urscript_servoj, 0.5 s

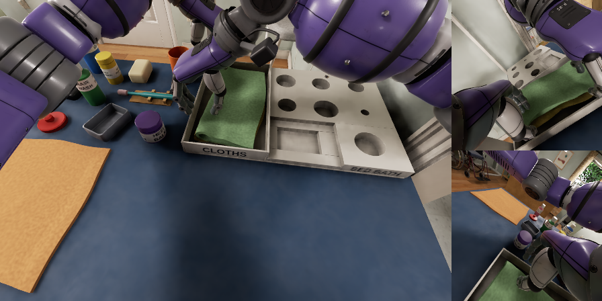R joints 117 20 -75 97 92 -67 -16, 479 98 74, 0 0 -100, 0 100 0, 36, tips 15 21 124, 21 72 125, 4 72 125, -12 73 122. L joints 113 24 -54 56 95 -89 -61, 637 98 76, 0 -1 -100, 0 100 -1, 36, tips 15 -21 124, 21 -73 125, 4 -72 126, -13 -72 121. Torso joints 264. Base. Head 8 56. Camera 198 10 353, 55 8 -83, 14 -99 0
servoj([2.0367, 0.3409, -1.3054, 1.6910, 1.6025, -1.1740, -0.2732]) # right
rq_move(159) # right
set_thumb([0.015, 0.021, 0.124]) # right
set_index([0.021, 0.072, 0.125]) # right
set_middle([0.004, 0.072, 0.125]) # right
set_ring([-0.012, 0.073, 0.122]) # right
servoj([1.9674, 0.4115, -0.9431, 0.9821, 1.6601, -1.5585, -1.0584]) # left
rq_move(159) # left
set_thumb([0.015, -0.021, 0.124]) # left
set_index([0.021, -0.073, 0.125]) # left
set_middle([0.004, -0.072, 0.126]) # left
set_ring([-0.013, -0.072, 0.121]) # left
set_torso([0.264])
set_base([0.000, 0.000, 0.0000])
set_head([0.1381, 0.9777])

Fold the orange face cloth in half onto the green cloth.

servoj([2.1085, 0.3088, -1.2901, 1.6608, 1.6551, -1.2045, -0.2511]) # right
rq_move(160) # right
servoj([2.0403, 0.4194, -0.9637, 0.9563, 1.7041, -1.5994, -1.0478]) # left
rq_move(160) # left
set_middle([0.004, -0.072, 0.125]) # left
set_head([0.1381, 0.9754])
